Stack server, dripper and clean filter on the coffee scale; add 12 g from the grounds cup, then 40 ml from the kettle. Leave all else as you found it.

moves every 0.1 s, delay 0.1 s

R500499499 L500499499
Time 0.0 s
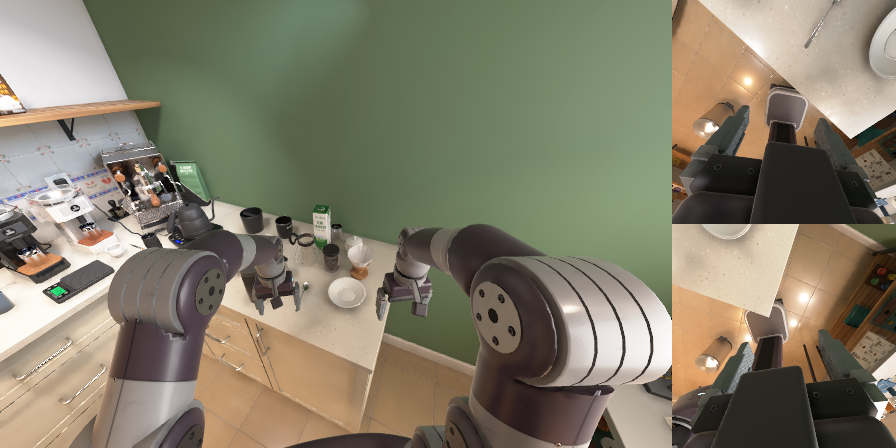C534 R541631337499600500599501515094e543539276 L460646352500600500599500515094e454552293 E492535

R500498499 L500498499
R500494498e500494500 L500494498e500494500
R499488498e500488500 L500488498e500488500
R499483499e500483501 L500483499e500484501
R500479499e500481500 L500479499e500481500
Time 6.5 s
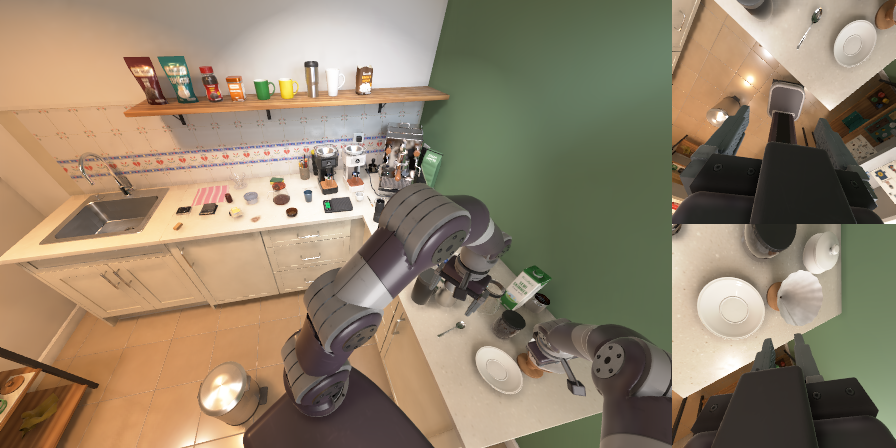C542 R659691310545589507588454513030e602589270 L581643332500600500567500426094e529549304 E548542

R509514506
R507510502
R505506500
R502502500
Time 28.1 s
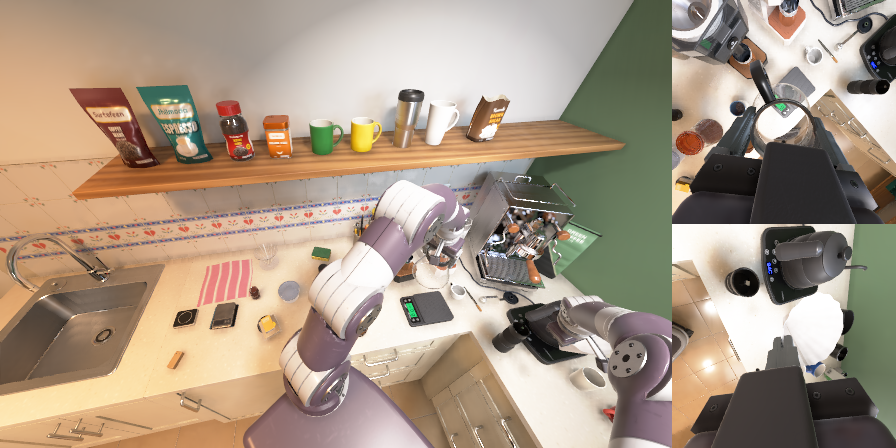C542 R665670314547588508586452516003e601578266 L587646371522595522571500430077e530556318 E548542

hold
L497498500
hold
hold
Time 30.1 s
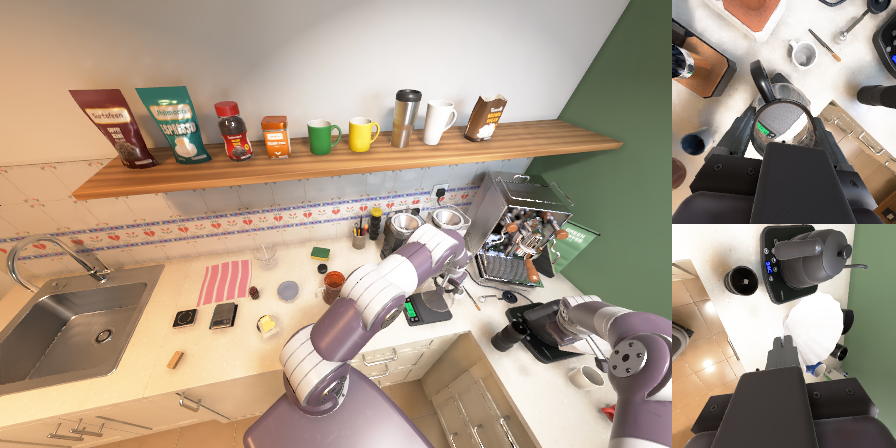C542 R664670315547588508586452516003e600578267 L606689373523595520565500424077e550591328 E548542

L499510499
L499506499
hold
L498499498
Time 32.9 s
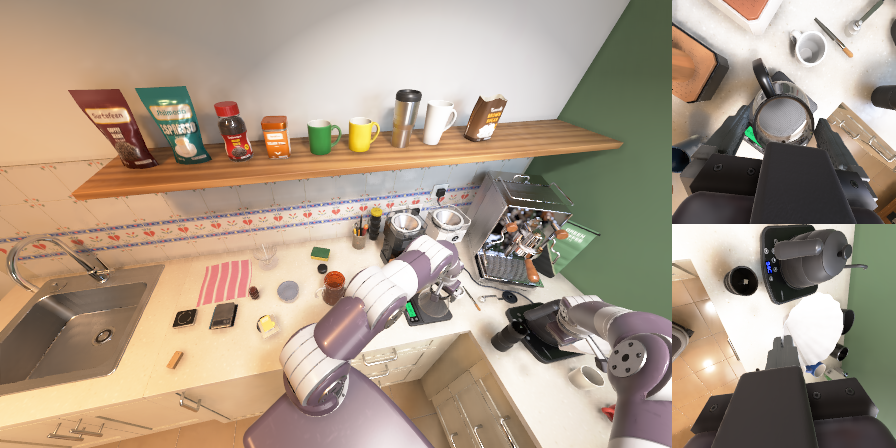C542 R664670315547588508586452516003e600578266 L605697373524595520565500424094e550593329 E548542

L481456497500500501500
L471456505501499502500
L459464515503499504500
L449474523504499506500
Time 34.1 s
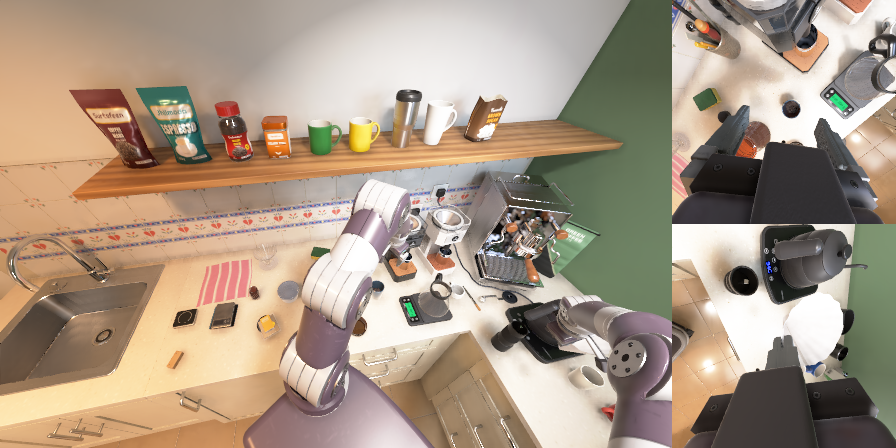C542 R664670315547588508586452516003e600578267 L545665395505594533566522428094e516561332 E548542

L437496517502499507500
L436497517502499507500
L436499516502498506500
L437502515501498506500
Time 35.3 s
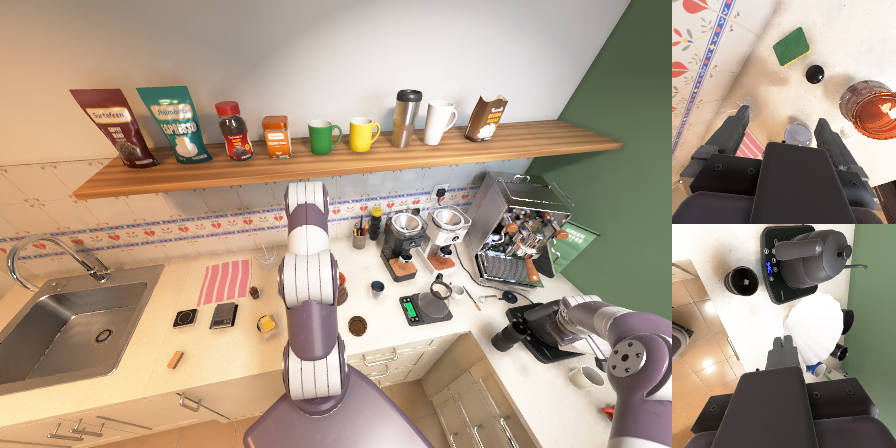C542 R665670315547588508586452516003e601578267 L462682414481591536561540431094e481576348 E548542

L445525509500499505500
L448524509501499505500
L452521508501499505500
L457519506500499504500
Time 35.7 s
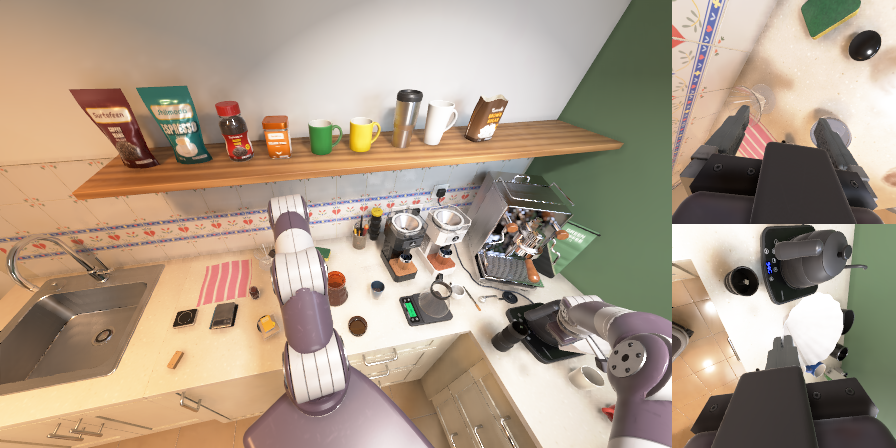C542 R665670315547588508586452516003e601578266 L440693417474590535559543432094e469589352 E548542

L464516506501499504500
L470514505
L478513505501500502500
L486513505
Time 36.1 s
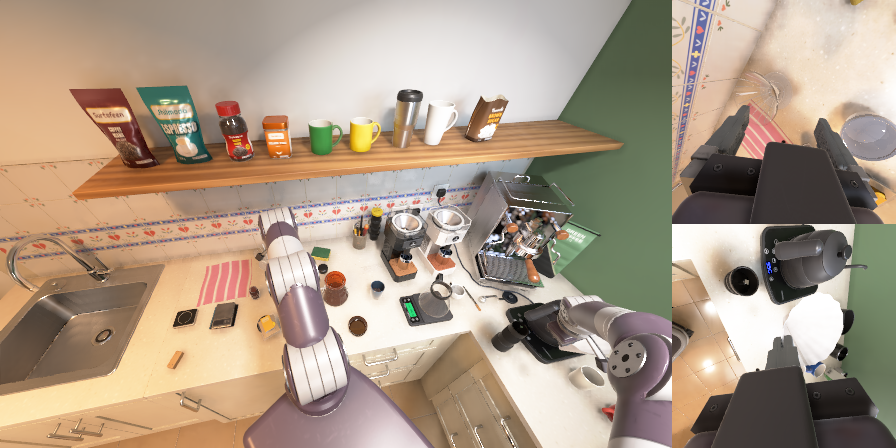C542 R665670315547588508586452516003e601578266 L428699419471589535558545432094e463599354 E548542

L492511504
L496507502
L498502501
hold
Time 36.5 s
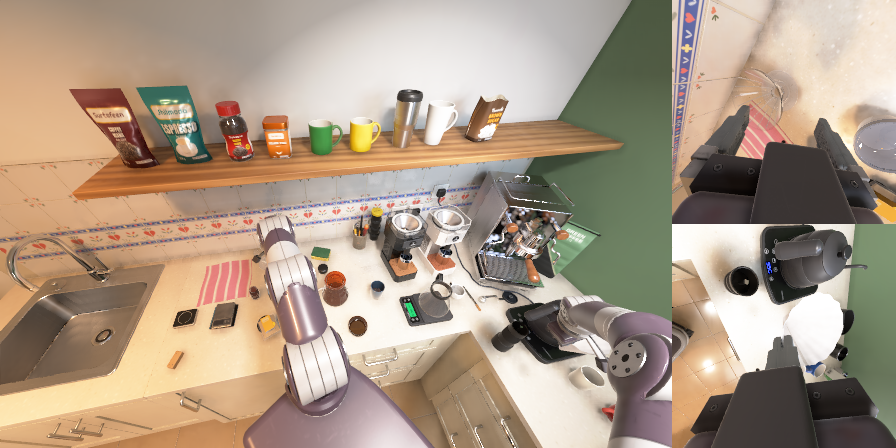C542 R665670315547588508586452516003e601578266 L425704421471589535558546432094e462604355 E548542

hold
hold
hold
hold
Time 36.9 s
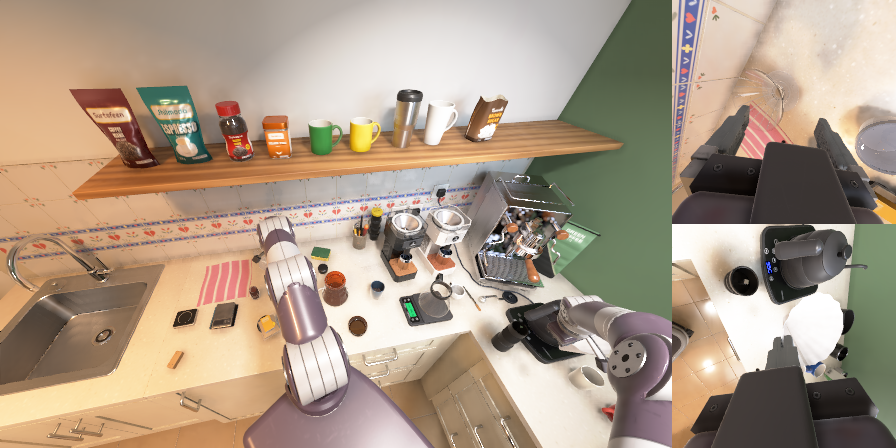C542 R665670315547588508586452516003e601578266 L425704422471589535557546432094e462604355 E548542

hold
hold
L497504501500499501460
L493510503500499501460
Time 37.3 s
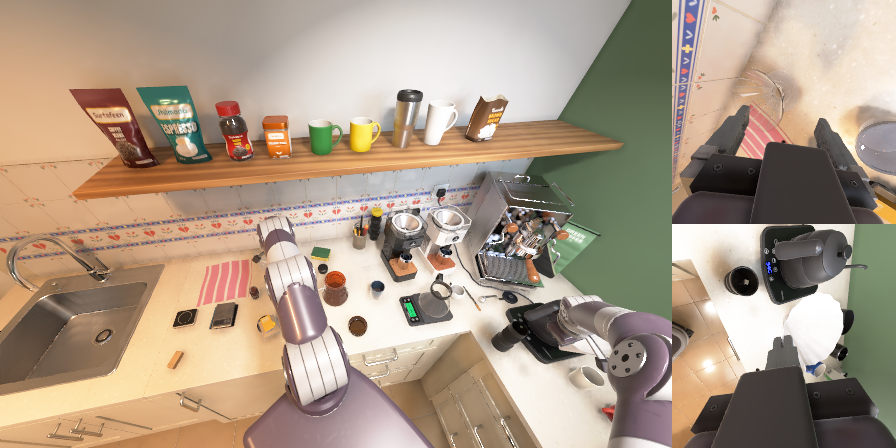C542 R665670315547588508586452516003e601578267 L424705422470589535558546432076e462606355 E548542

L492514504500499500462
L492516505
L493514505
L495510504
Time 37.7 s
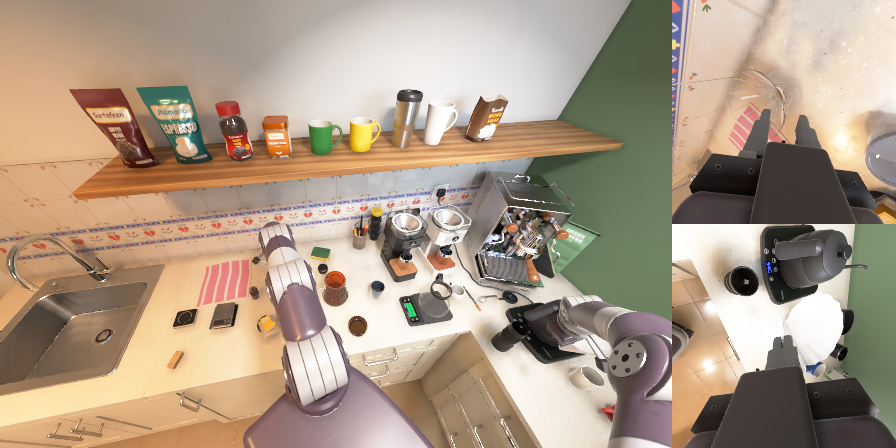C542 R665670315547588508586452516003e601578266 L421712425470589534558545433038e460616356 E548542

L497507502
L498505500
L499502499
hold
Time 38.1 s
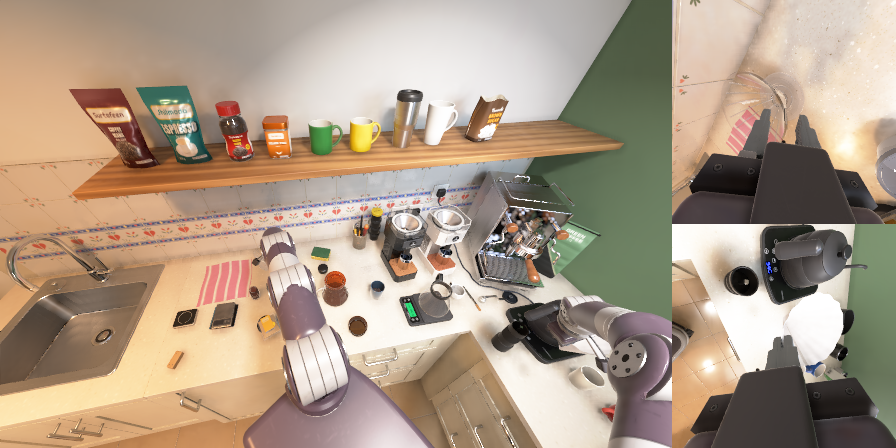C542 R665670315547588508586452516003e601578266 L420715426470589534558546433038e460620356 E548542

hold
L500499498
hold
hold
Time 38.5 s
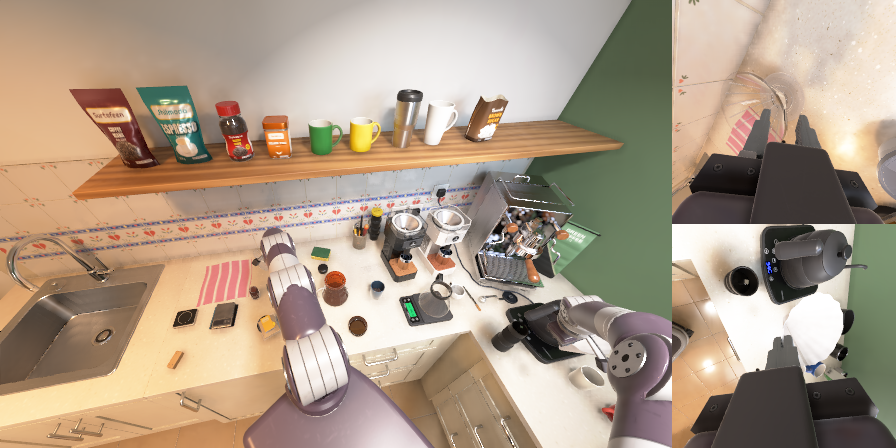C542 R665670315547588508586452516003e601578266 L420715426470589535558546433038e460620356 E548542

L500498498500500500462
hold
hold
hold
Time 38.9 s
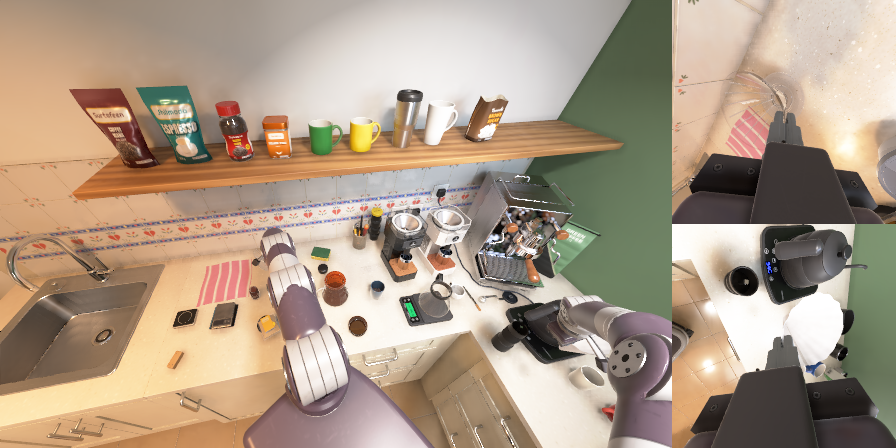C542 R665670315547588508586452516003e601578266 L420715426470589534558546433003e460620356 E548542

hold
hold
L500489499
L500477499
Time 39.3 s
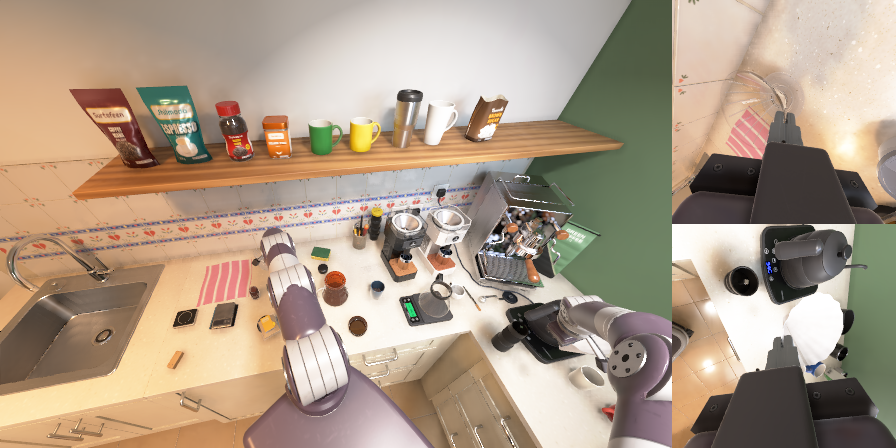C542 R665670315547588508586452516003e601578266 L420714426470589534558546433003e460619356 E548542

L500464498
L502454497500501500500
L507445495500502500500
L515441491500502500500
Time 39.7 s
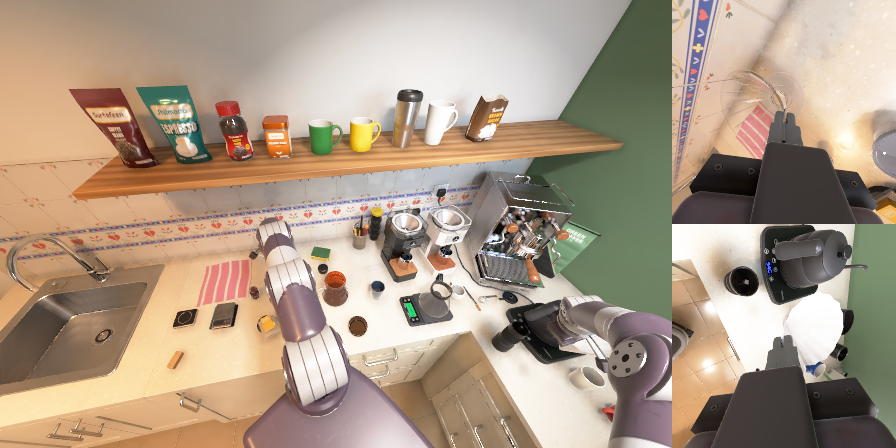C542 R665670315547588508586452516003e601578266 L421698425470589535557546432003e461600354 E548542

L526443486500504500500
L536449480500505500500
L545456476500506500500
L549462474499507499500
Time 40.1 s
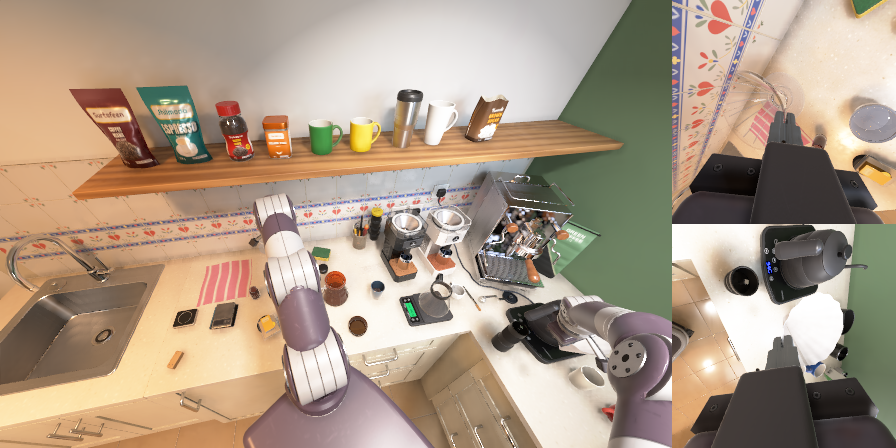C542 R665670315547588508586452516003e601578266 L434675419472588538553547430003e470575347 E548542

L550465473499507499500
L551466473499507499500
L551466473499507500500
L551465472499507500500
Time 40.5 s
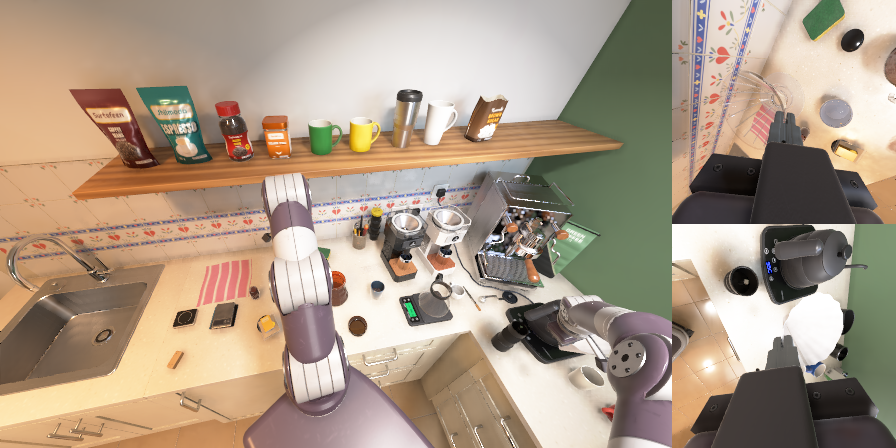C542 R665670315547588508586452516003e601578267 L458658407476588541544547424003e482558335 E548542

L551466472499507499500
L551466473499507499500
L551466473500507499500
L550466473500507500500
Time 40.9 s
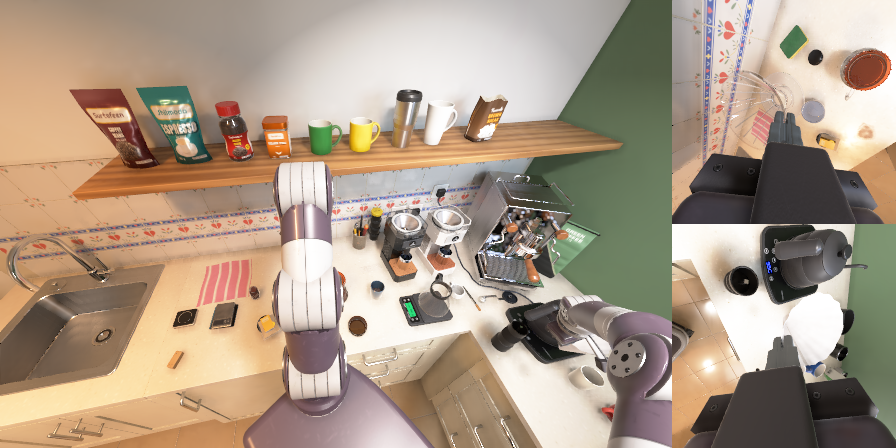C542 R665670315547588508586452516003e601578267 L480643396480588543536547419003e492546319 E548542

L551467473499508500500
L552469472499508499500
L554473470500509499500
L555479469500511499500
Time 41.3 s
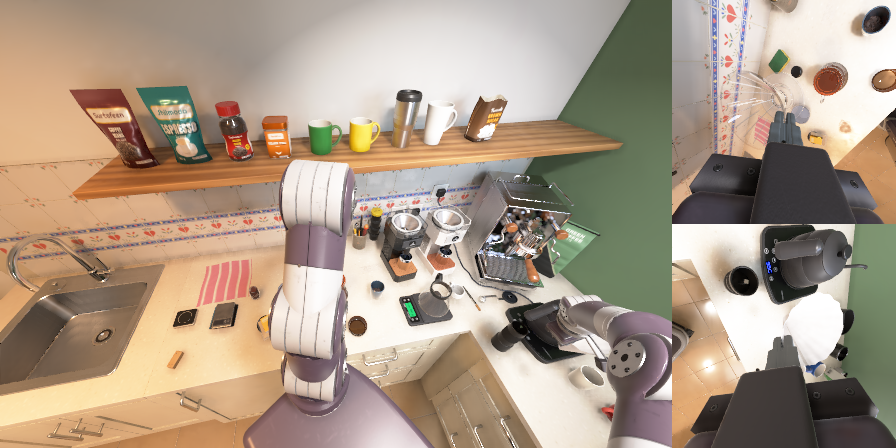C542 R665670315547588508586452516003e601578267 L503630384485588545526547416003e497540303 E548542

L556486467499513499500
L557492466499514499500
L558498468499514499500
L559505471499514499500
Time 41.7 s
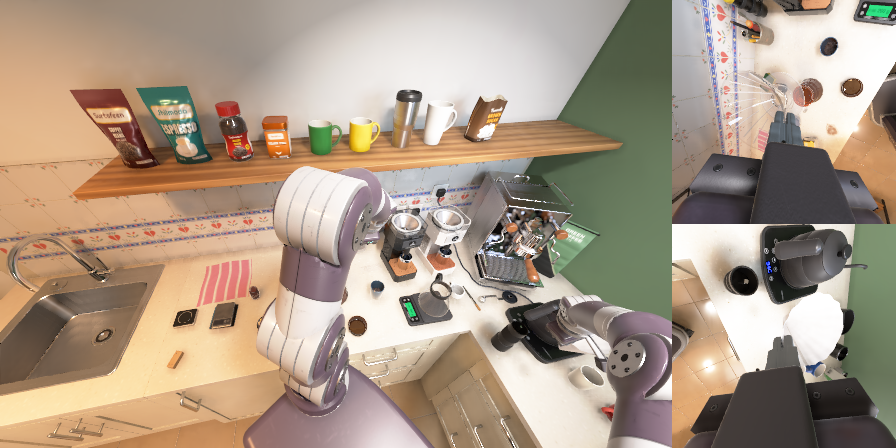C542 R665670315547588508586452516003e601578267 L525626372493588546511547412003e499538295 E548542

L562512477499513499500
L562519483500512499500
L561525490500512499500
L560529495500511499500
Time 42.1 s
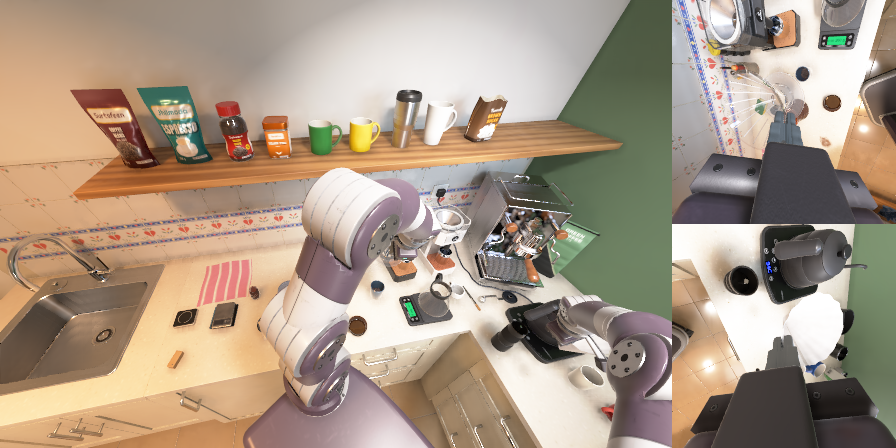C542 R665670315547588508586452516003e601578267 L552632364501588547495547412003e512542301 E548542

L558531497500510499500
L557531497500510498500
L556530497500510498500
L554528497500510499500
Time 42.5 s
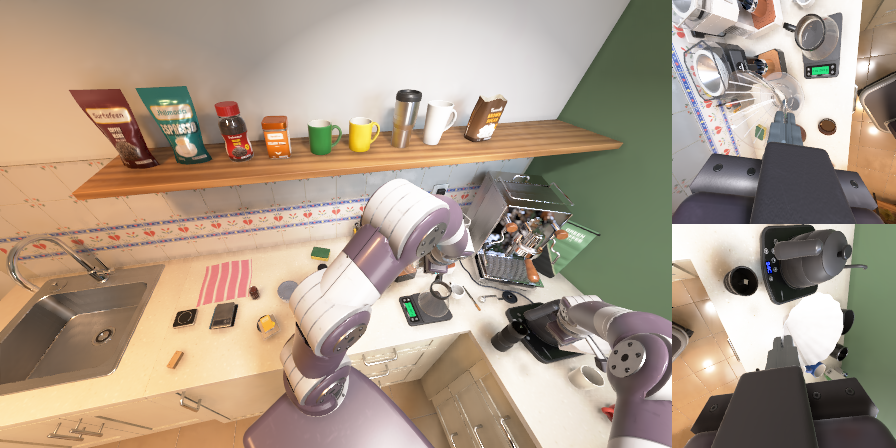C542 R664670315547588508586452516003e600578267 L581648363509589545481546413003e530553308 E548542

L549525498501509499500
L543523498501507499500
L533523498500506499500
L523524498500505499500
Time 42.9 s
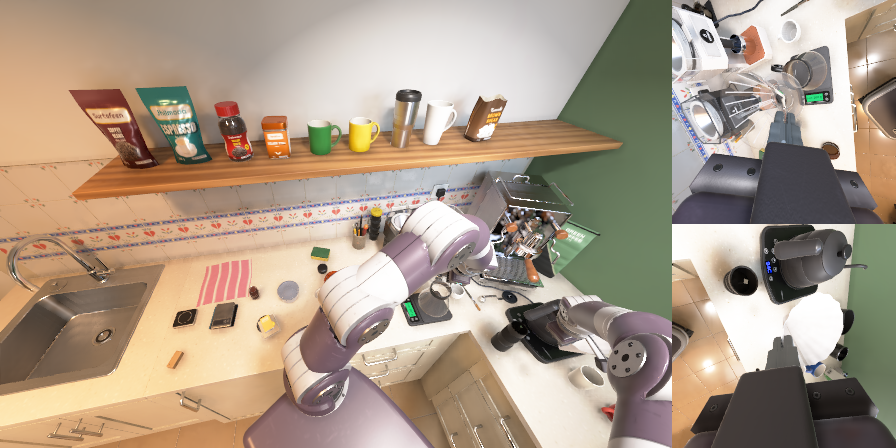C542 R664670315547588508586452516003e600578267 L598658363513589544472545415003e543565311 E548542

L512522499
L504519499
L500514499
L499509499
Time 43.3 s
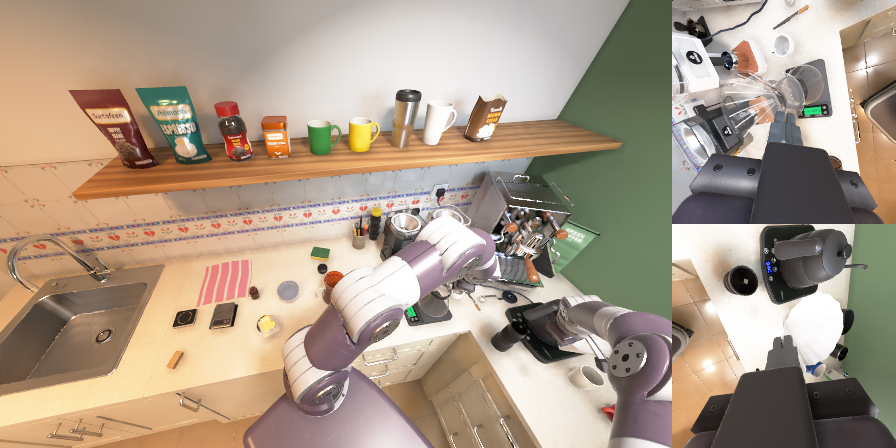C542 R664670315547588508586452516003e600578267 L603668363514589543470546416003e548571313 E548542

L499504499
hold
hold
L498499499
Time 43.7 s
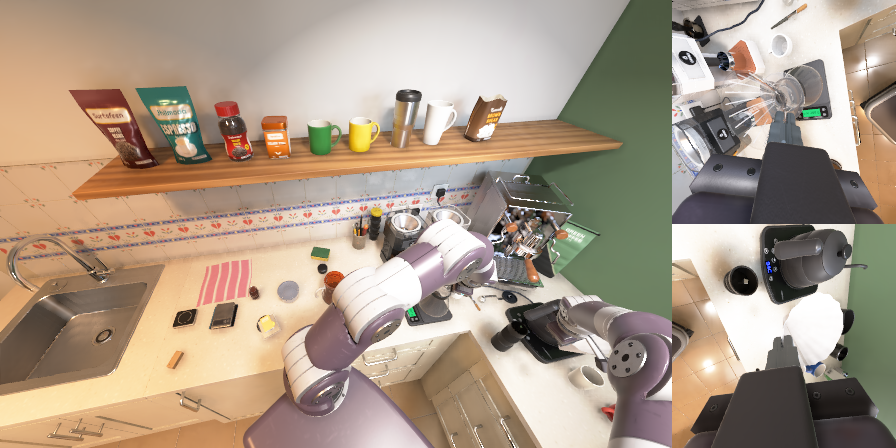C542 R664670315547588508586452516003e600578267 L603670363515589543470546416003e548572313 E548542

hold
L499503500501500499500
L500509503
L500512503500500499500
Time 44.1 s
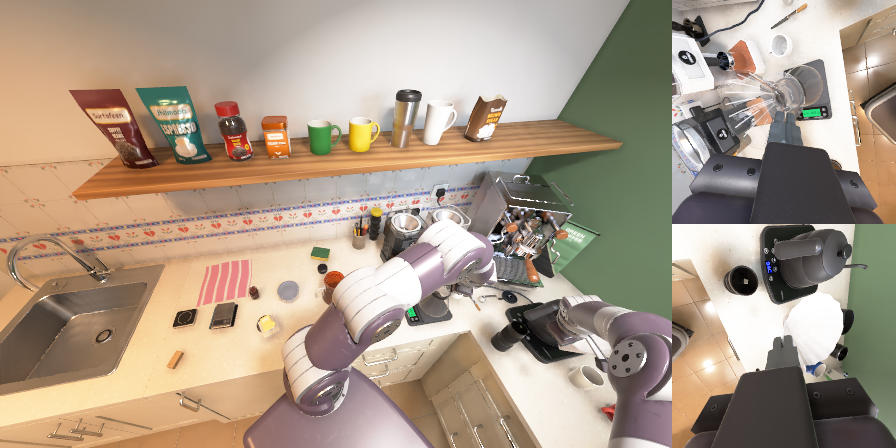C542 R664670315547588508586452516003e600578267 L603672363515589544470546417003e549574314 E548542

L500511502
L499509500
Re501503501 L499506499e505504503
L499503498
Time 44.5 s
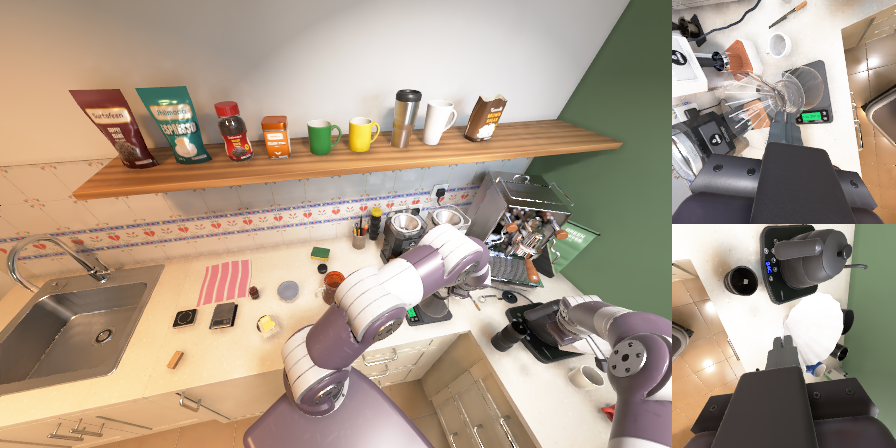C542 R664670315547588508586452516003e600578267 L603676364516589544470546416003e550577315 E548542

hold
hold
hold
L499500500500500500527
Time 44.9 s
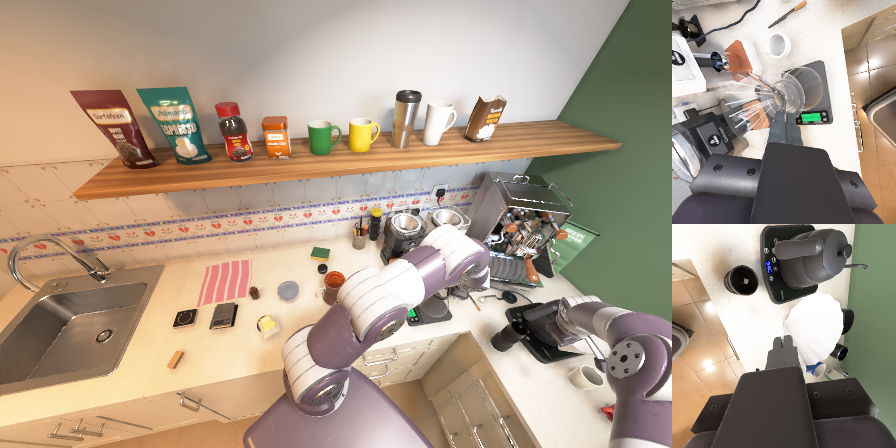C542 R664670315547588508586452516003e600579267 L603677364516588544470547417003e551577315 E548542

hold
hold
hold
L499503501
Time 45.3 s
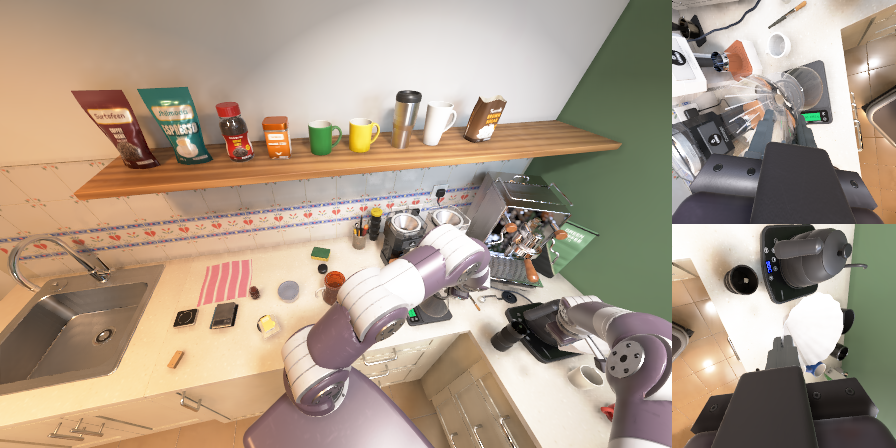C542 R664670315547588509586452516003e601579267 L604677364516588544470547417030e551577316 E548542

hold
R497498500 L499497499
R492494505500497500500 L497489494
R486491511500493500500 L495481490
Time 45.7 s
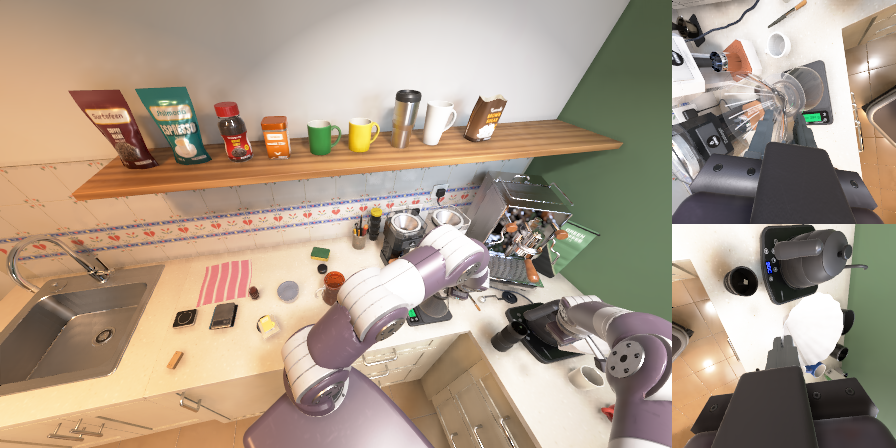C542 R663670316547588509586452518003e599578267 L603676363516588544470547417030e550576314 E548542

R480488519500489500500 L494473487
R474485526500486500500 L491467486499499501500
R467480533500482500500 L482466493499496501500
R462478537500479501500 L471470502499494501500
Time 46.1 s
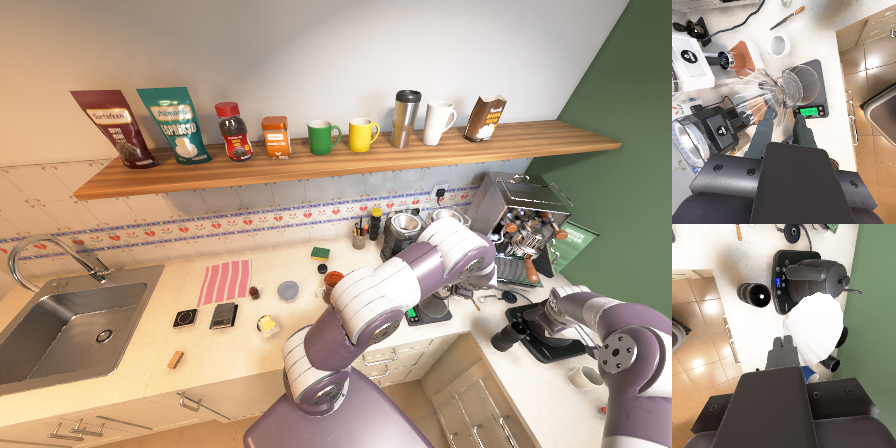C542 R652663328544588519580452536003e593574269 L599663359515589544472546416030e544565310 E548542

R458477538500478501500 L459482512500492501500
R455476538500478500500 L453494519500490500500
R453476536501478500500 L455499520499490500500
R453476534501478501500 L460500518500491501500
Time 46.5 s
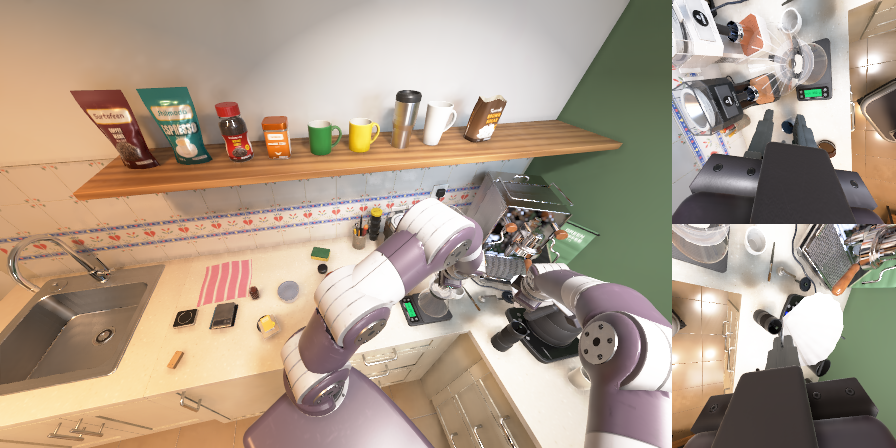C542 R634653344536588532564452560003e585569271 L581658366509589545484546413030e535558312 E548542

R455477530500479501500 L466500514500492501500
R457479526500480501500 L471499511500493501500
R460481522500482501500 L477499509500494501500
R464484518500484501500 L482499507500496501500
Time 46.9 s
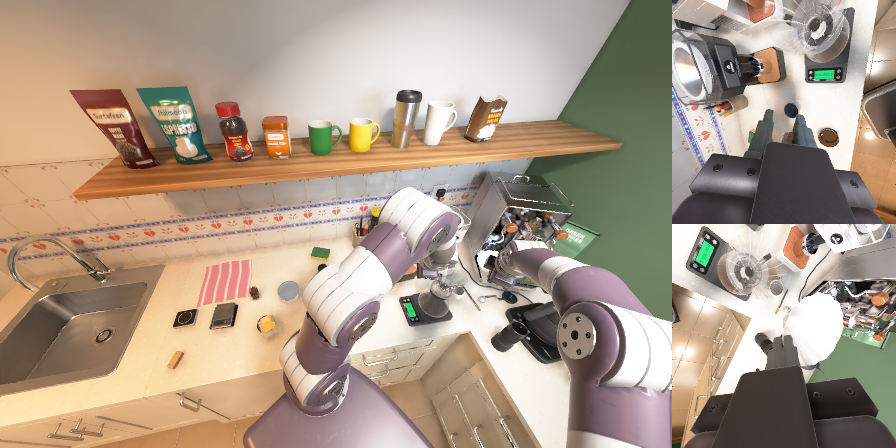C542 R617645355526588540546452575003e578566272 L569658371505589545492546411030e529556314 E548542

R469487515500486501500 L487499504501497500500
R475491512500489501500 L491499502501498500500
R483500508501493500500 L496499500
R491509503501496500500 L499499499
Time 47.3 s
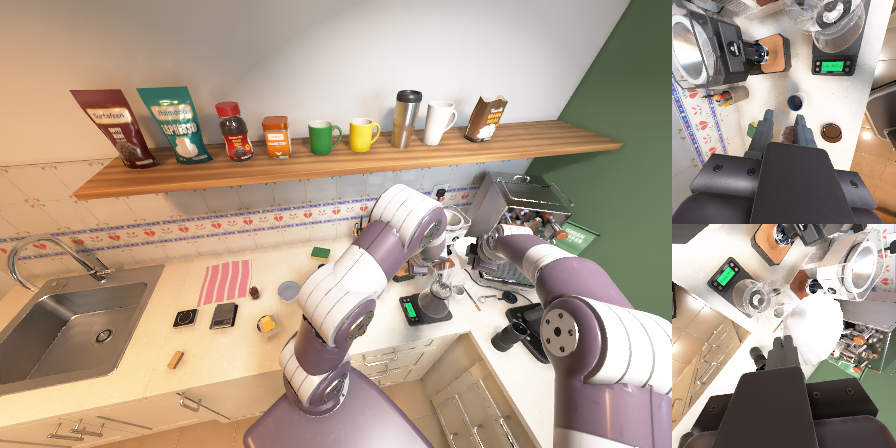C542 R604641362517588544530452582003e575566274 L564658374503589546495546411030e528556315 E548542

R496510500
R499507499
R500504498
hold
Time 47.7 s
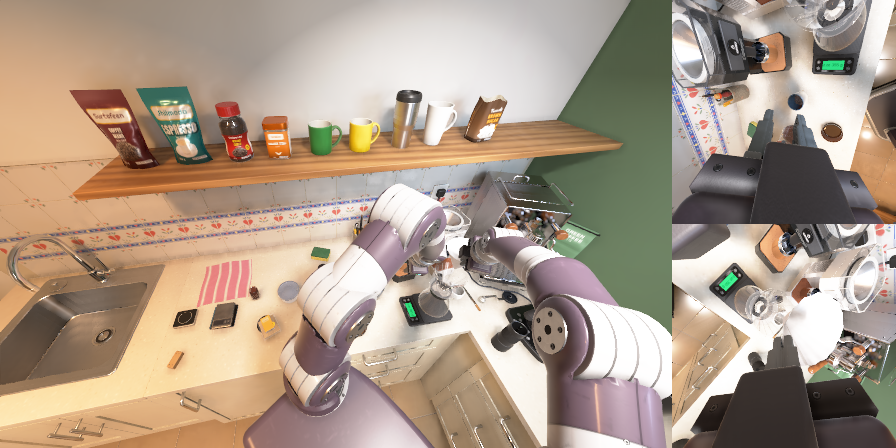C542 R603644363516588545529452583003e574567275 L564658374502589546495546411030e527556315 E548542

hold
hold
hold
hold
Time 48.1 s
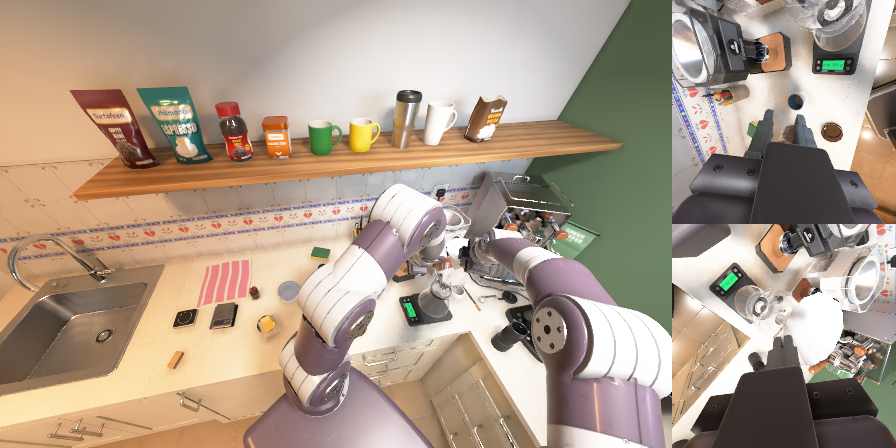C542 R603644363516588545529452583003e575567275 L564658374502589546495546411030e528556315 E548542

R500499498
hold
hold
R499506497
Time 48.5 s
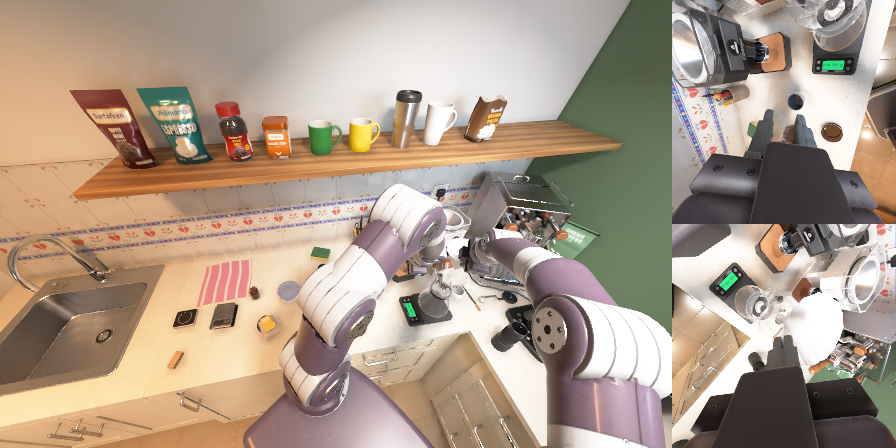C542 R603645363516588545529452583003e574567275 L564658374502589546495546411030e528556315 E548542

R498515496
R496524495500499500500
R495530494500499501500
R496531496
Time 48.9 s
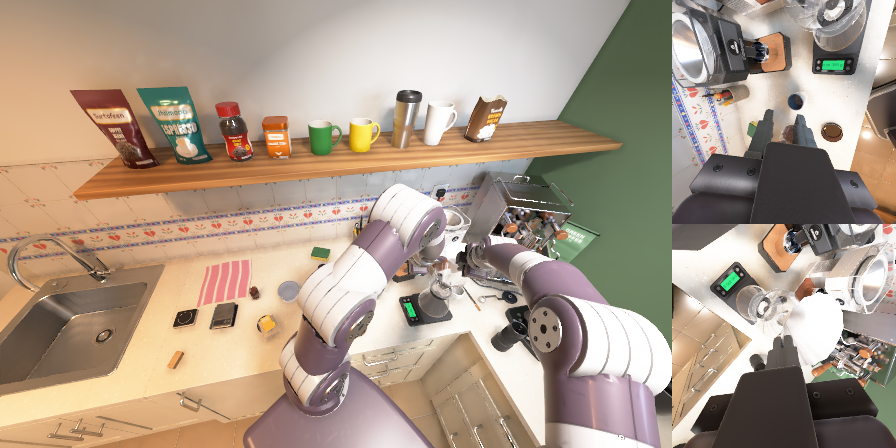C542 R602653361516588545529452583003e575570276 L564658374502589546495546411030e528556315 E548542

R498529497
R499525498
R499521498
R499515498
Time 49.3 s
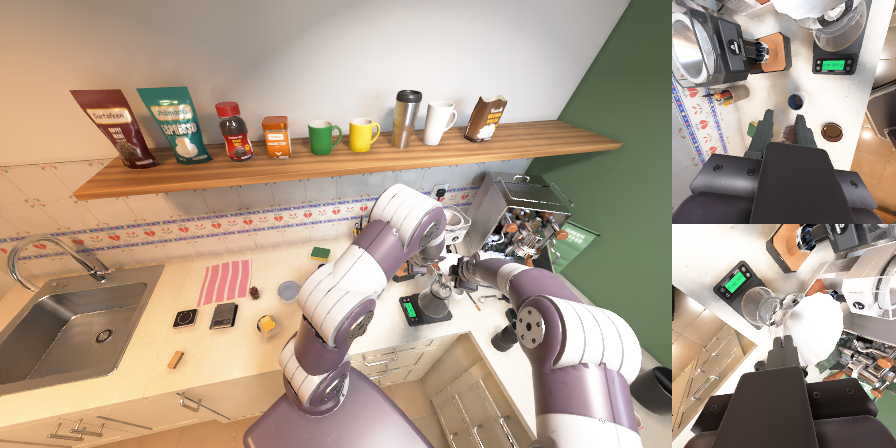C542 R601667361515588545529453583003e576576279 L564658374502589546495546411030e528556315 E548542

R499511498
R500508498
R500505498
R500502498
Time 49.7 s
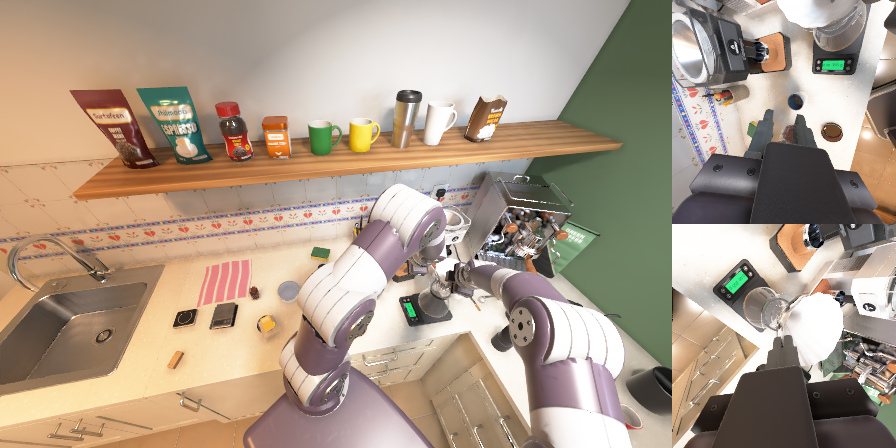C542 R601671361515588545529453583003e576578281 L564658374502589546495546411030e528556315 E548542

hold
hold
hold
R500499499500500500525
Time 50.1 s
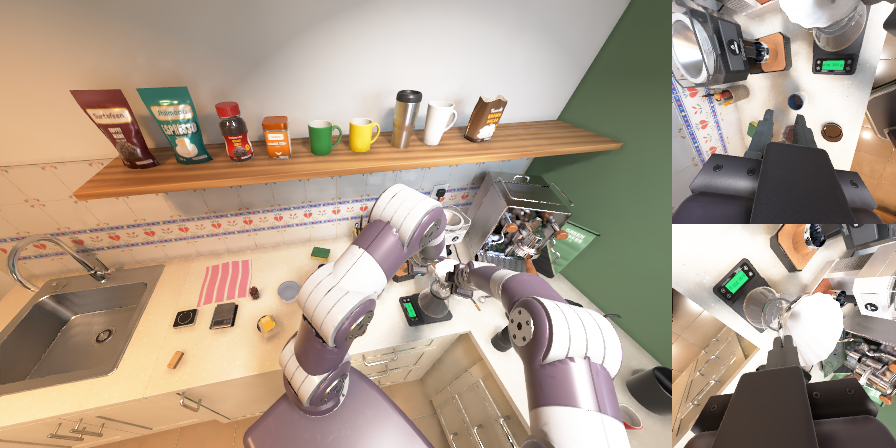C542 R601671361515588545529453583003e576579281 L564658374502589546495546411030e528556315 E548542

hold
hold
hold
hold
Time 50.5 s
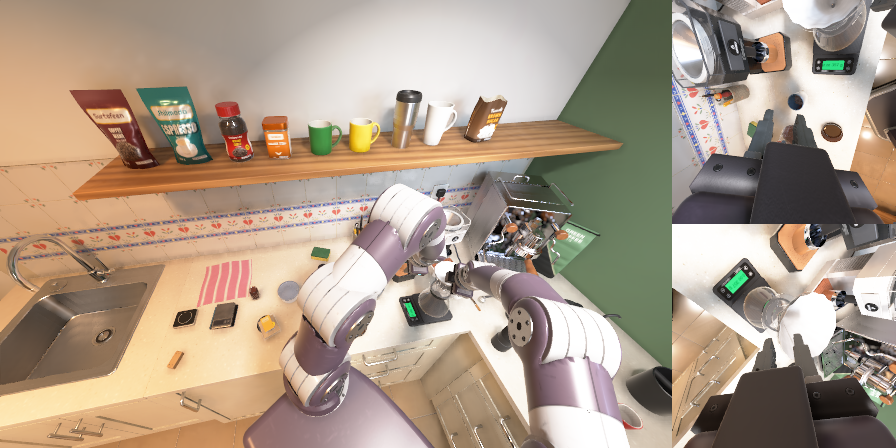C542 R601671361515588545529453583028e576579281 L564658374502589546495546411030e528556315 E548542

hold
R498494496
R496485492
R495475487
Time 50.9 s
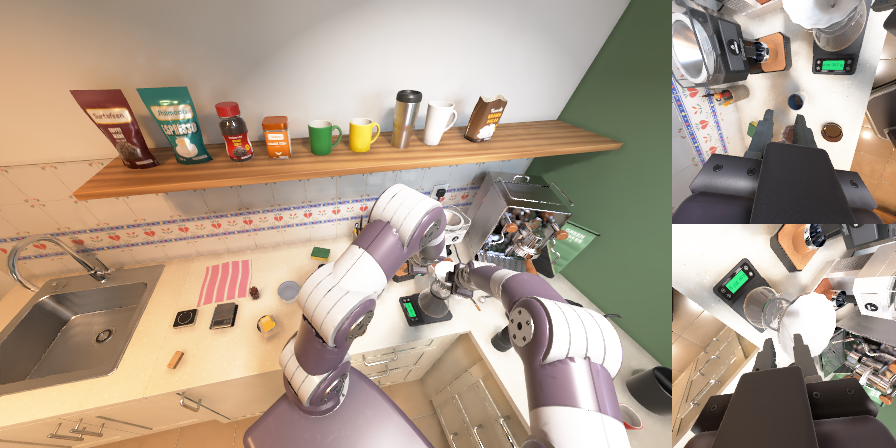C542 R601669360515588545529453583028e575576279 L564658374502589546495546411030e527556315 E548542

R494464484
R506465478500504501500
R526476470500509504500
R543489465499513506500
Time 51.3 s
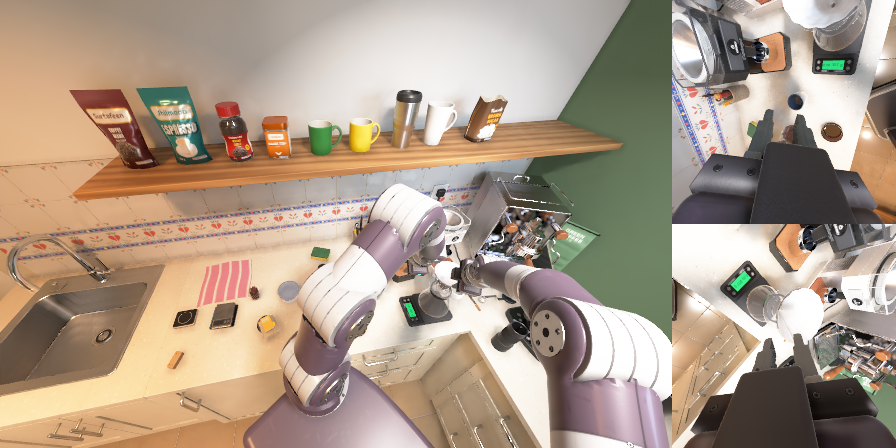C542 R605655351516588545536453581028e577564271 L564658374503589546495546411030e528556315 E548542

R553497462499516507500
R555500461499517508500
R554501460499517508500
R553501460499517507500
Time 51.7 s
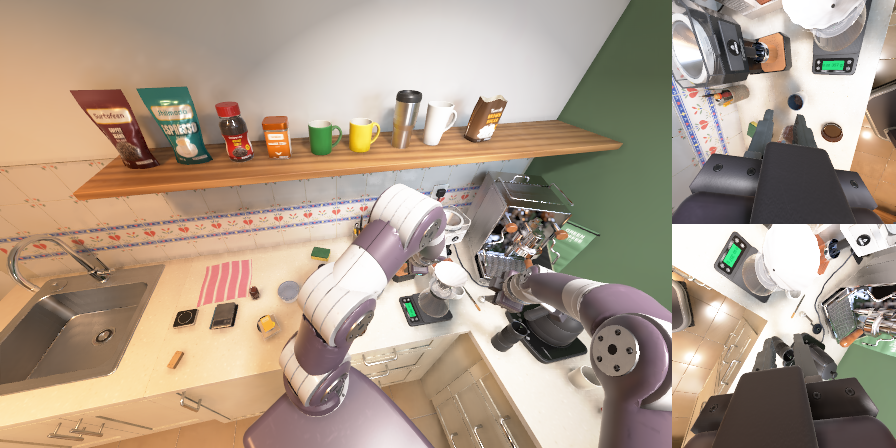C542 R625655337516590540557458571028e587563263 L564658374502589546495546411030e527556315 E548542

R552501459499517507500
R550502456499518508500
R546503452500520508500
R541502447501522508500
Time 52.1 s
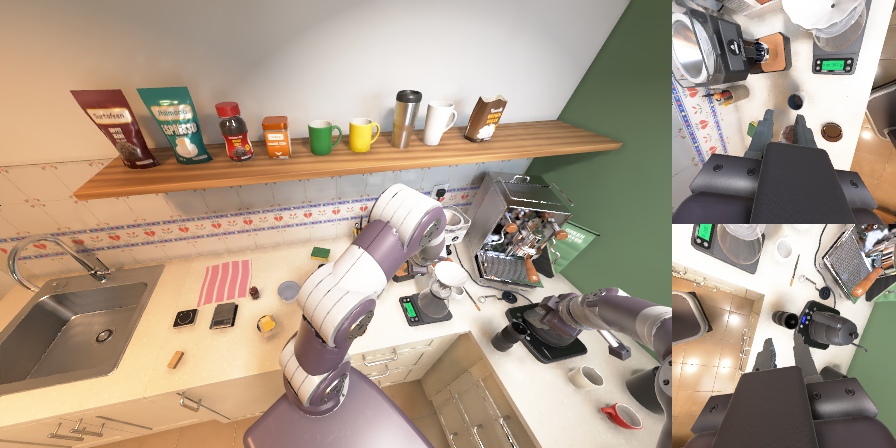C542 R650656316515592535581468550028e599564255 L564658374502589546495546411030e527556315 E548542

R534503443502523509500
R528503440502524510500
R522503438502525510500
R519503437503525509500
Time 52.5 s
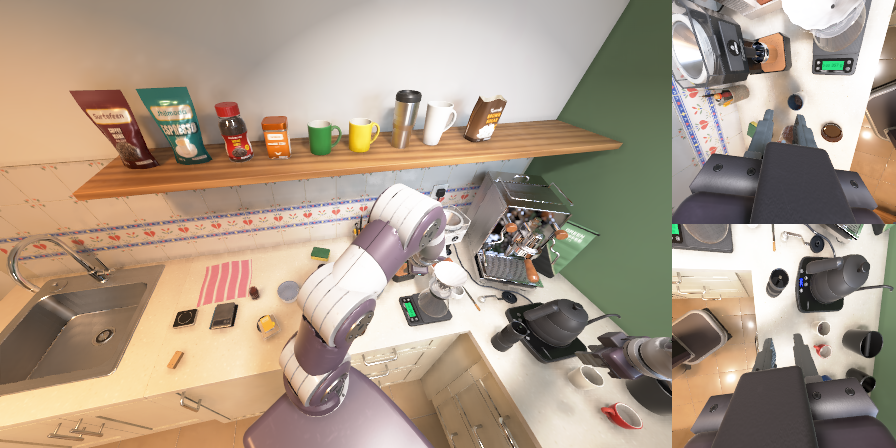C542 R662657295513593534595479521028e606563243 L564658374502589546495546411030e527556315 E548542

R518504437503525509500
R519504437503524508500
R519504437503524507500
R519504437504524505500
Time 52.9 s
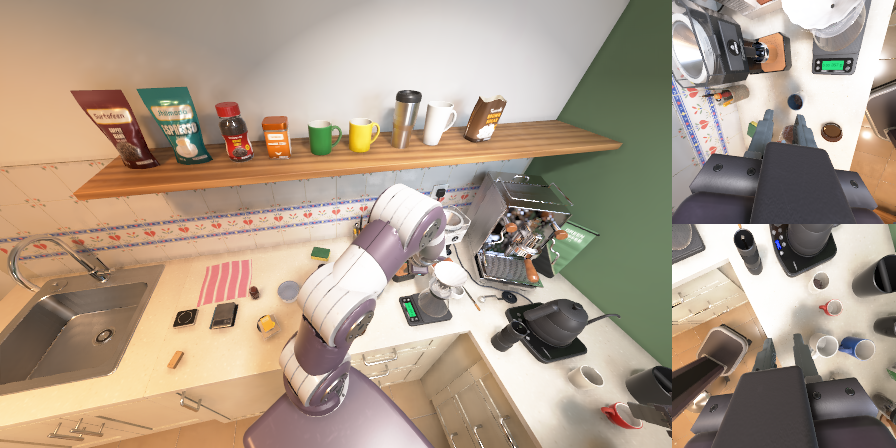C542 R671659267514593534598491483028e611562229 L564658374502589546495546411030e527556316 E548542

R519504437504524503500
R519504437504524500500
R520504437504524498500
R518504436503524497500
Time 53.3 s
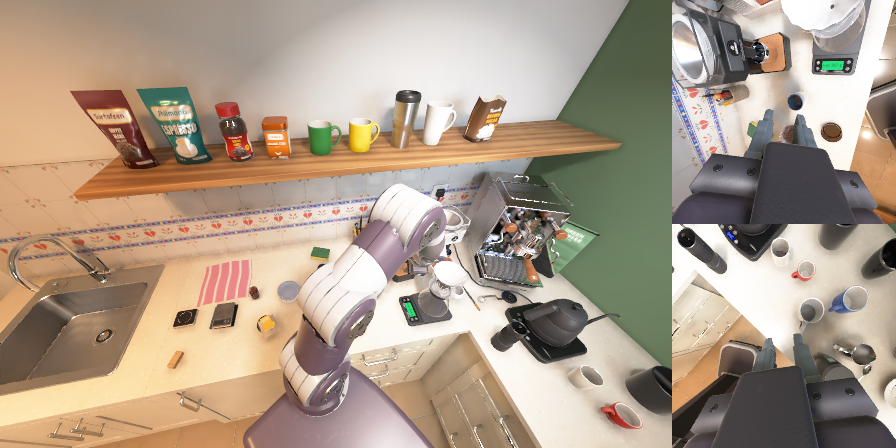C542 R680661240523591534586497449028e614564215 L564658374502589546495546411030e527556316 E548542

R515505435503525497500
R508505435504525496500e501501470 Le501502500
R500505434504526496500
R491506434504527497500
